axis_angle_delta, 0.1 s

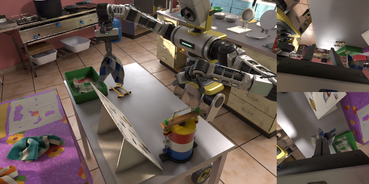R 532 -119 340, 5 11 -99, 94 -35 0, 2. L 278 140 207, -13 -70 -71, 98 -18 0, 48. Base. Camera 920 800 757, -43 -71 -56, -84 53 -4

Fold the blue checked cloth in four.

right position: -2.8 0.2 2.6; rotation: -0.44 0.26 0.86 3.5; gripper: 0.1
left position: 0.0 0.0 0.0
